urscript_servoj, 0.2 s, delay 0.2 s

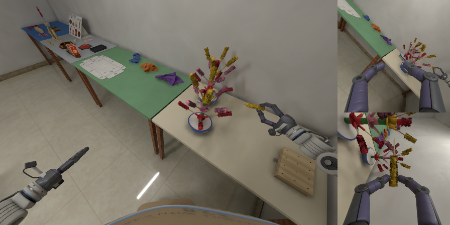R joints -12 64 -21 84 21 21 63, 471 -498 307, 96 25 -10, 10 4 99, 15, tips 0 -16 145, 0 15 145. L joints -33 25 22 110 -40 16 157, 347 312 273, 83 -53 -16, -28 -65 70, 41, tips 0 29 146, 0 -29 147. Torso joints 637. Base. Head -6 49. Camera 90 -9 764, 66 -7 -75, -10 -99 0
servoj([-0.2098, 1.1208, -0.3752, 1.4654, 0.3683, 0.3749, 1.1006]) # right
rq_move(225) # right
set_thumb([0.000, -0.016, 0.145]) # right
set_index([0.000, 0.015, 0.145]) # right
servoj([-0.5712, 0.4435, 0.3923, 1.9229, -0.6938, 0.2802, 2.7440]) # left
rq_move(171) # left
set_thumb([0.000, 0.029, 0.146]) # left
set_index([0.000, -0.029, 0.147]) # left
set_torso([0.637])
set_base([0.000, 0.000, 0.0000])
set_head([-0.1003, 0.8489])

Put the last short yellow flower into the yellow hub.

servoj([-0.0959, 1.2058, -0.4340, 1.4603, 0.2799, 0.4318, 0.9525]) # right
rq_move(254) # right
set_thumb([0.000, -0.010, 0.142]) # right
set_index([0.000, 0.006, 0.142]) # right
servoj([-0.5723, 0.4434, 0.3929, 1.9237, -0.6938, 0.2807, 2.7439]) # left
rq_move(172) # left
set_base([0.000, 0.000, 0.0004])
set_head([-0.1018, 0.8500])
